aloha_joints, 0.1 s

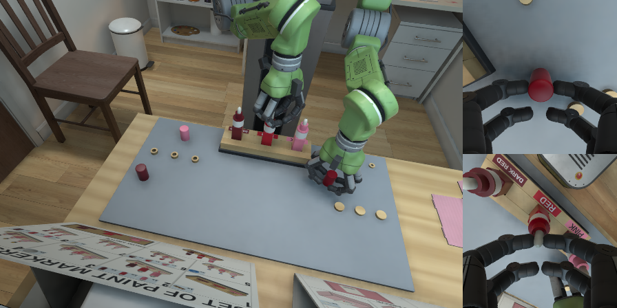R joints -34 -4 19 101 123 145 24, 395 15 879, 6 6 -100, -68 74 0, 7, tips 19 -12 131, 18 11 130, -18 9 129, -18 -9 129. L joints -4 -1 18 77 141 117 28, 471 171 770, 0 0 -100, 45 89 0, 23, tips 18 20 131, 18 -19 130, -18 -15 130, -18 16 130. Torso joints 763. Base. Camera 913 -11 1326, -65 -11 -76, -21 98 4
[-0.069, -0.011, 0.320, 1.350, 2.459, 2.038, 0.485, 0.18, 0.018, 0.020, 0.131, 0.018, -0.019, 0.130, -0.018, -0.015, 0.130, -0.018, 0.016, 0.130, -0.587, -0.066, 0.335, 1.757, 2.147, 2.529, 0.411, 0.05, 0.019, -0.012, 0.131, 0.018, 0.011, 0.130, -0.018, 0.009, 0.129, -0.018, -0.009, 0.129, 0.763, 0.000, 0.000, 0.000]

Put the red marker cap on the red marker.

[-0.068, -0.011, 0.319, 1.350, 2.460, 2.037, 0.485, 0.16, 0.018, 0.019, 0.131, 0.018, -0.016, 0.130, -0.018, -0.016, 0.131, -0.018, 0.016, 0.130, -0.587, -0.067, 0.335, 1.758, 2.147, 2.529, 0.410, 0.02, 0.019, -0.011, 0.130, 0.018, 0.008, 0.129, -0.018, 0.009, 0.129, -0.018, -0.009, 0.129, 0.763, 0.000, 0.000, 0.000]
